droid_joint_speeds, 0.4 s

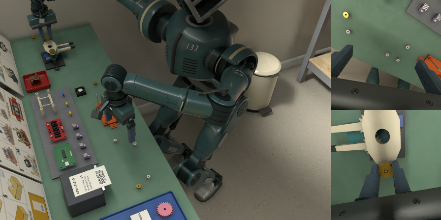R joints -25 104 26 78 -78 92 -87, 397 -579 907, 0 0 -100, 99 -16 0, 22. L joints 109 28 -89 79 -75 103 -127, 508 134 991, 0 0 -100, 0 -100 0, 110. Torso joints 259. Base. Camera 899 772 1839, -47 -51 -72, -75 66 2

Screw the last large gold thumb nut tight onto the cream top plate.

[0.02, 0.00, -0.02, 0.00, 0.00, -0.01, 0.92, 0.89, 0.00, 0.00, 0.00, 0.00, 0.00, 0.00, 0.00, 0.00, 0.002, 0.000, 0.000, 0.000]
